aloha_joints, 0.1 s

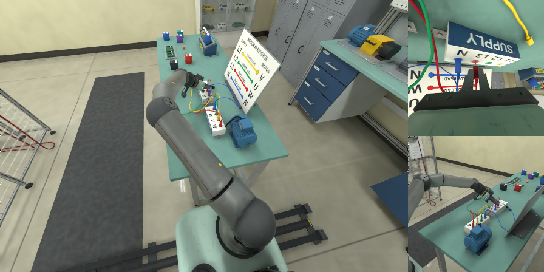R joints -35 69 -57 67 5 40 71, 779 -57 79, 39 -67 -63, 86 50 0, 11. Torso joints 450. Camera 4 134 652, 58 -13 -80, -22 -98 0
[-0.606, 1.201, -0.993, 1.167, 0.088, 0.695, 1.242, 0.10, 0.450]

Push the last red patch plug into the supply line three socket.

[-0.605, 1.205, -0.991, 1.166, 0.090, 0.693, 1.243, 0.00, 0.450]
